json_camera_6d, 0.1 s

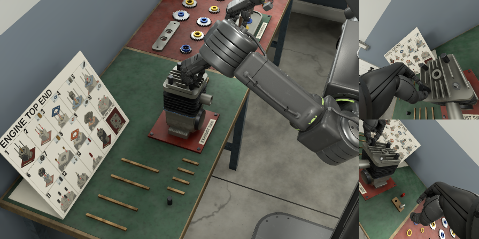R 181 -302 1494, -1 69 73, -99 -10 9, 15, tips 13 20 104, 13 58 105, 5 37 62, -8 34 55, -18 33 50. L 35 -110 1354, -2 69 72, 100 -3 5, 8, tips 14 -24 105, 13 -51 106, 5 -37 58, -9 -34 52, -18 -35 47. Base. Camera 1954, 1 -68 -73
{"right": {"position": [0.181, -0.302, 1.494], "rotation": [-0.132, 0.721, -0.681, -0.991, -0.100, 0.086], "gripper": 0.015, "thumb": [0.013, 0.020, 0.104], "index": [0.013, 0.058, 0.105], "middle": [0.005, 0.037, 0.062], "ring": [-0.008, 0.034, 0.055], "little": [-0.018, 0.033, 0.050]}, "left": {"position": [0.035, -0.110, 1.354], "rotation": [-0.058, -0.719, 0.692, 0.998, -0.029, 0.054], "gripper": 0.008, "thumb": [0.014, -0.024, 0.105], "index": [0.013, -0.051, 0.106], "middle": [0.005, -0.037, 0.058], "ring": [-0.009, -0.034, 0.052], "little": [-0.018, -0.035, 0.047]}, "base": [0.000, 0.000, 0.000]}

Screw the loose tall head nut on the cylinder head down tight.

{"right": {"position": [0.181, -0.301, 1.494], "rotation": [-0.132, 0.720, -0.681, -0.991, -0.100, 0.086], "gripper": 0.014, "thumb": [0.012, 0.020, 0.104], "index": [0.012, 0.058, 0.105], "middle": [0.005, 0.037, 0.062], "ring": [-0.008, 0.034, 0.055], "little": [-0.018, 0.033, 0.050]}, "left": {"position": [0.035, -0.110, 1.354], "rotation": [-0.058, -0.719, 0.692, 0.998, -0.029, 0.054], "gripper": 0.000, "thumb": [0.013, -0.038, 0.102], "index": [0.015, -0.037, 0.102], "middle": [0.005, -0.037, 0.057], "ring": [-0.009, -0.035, 0.052], "little": [-0.018, -0.035, 0.047]}, "base": [0.000, 0.000, 0.000]}
